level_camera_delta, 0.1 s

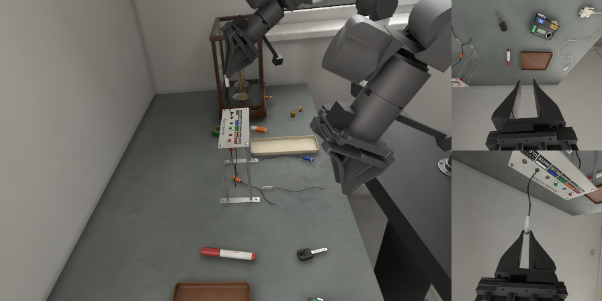R -27 326 804, -80 54 -26, 37 11 -92, 12. L 154 355 378, -50 87 -4, 9 1 -100, 25. Camera 1445, -6 58 81, 99 11 0

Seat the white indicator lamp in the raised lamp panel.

R504536496497502499497 L500500500500500500500
